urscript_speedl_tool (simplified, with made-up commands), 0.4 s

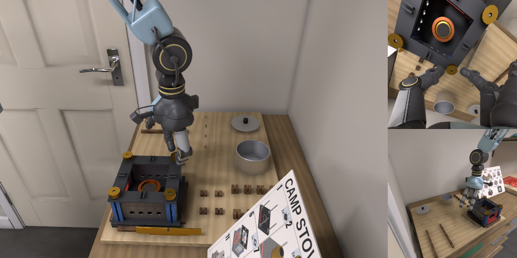R -59 493 593, -1 100 3, -43 -3 90, 36, tips 0 -31 176, 30 125 157, 0 28 178, -30 125 157. Base. Camera 634, -1 58 81, 100 2 0

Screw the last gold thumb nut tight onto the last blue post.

speedl(in_tool([0.001, 0.001, 0.004, 0.01, 0.09, -2.05]), a=5)
rq_move(207)
set_thumb([0.000, 0.011, -0.001])
set_index([0.000, 0.000, 0.000])
set_middle([0.000, -0.012, 0.000])
set_ring([0.000, 0.000, 0.000])
set_base([0.000, 0.000, 0.000])
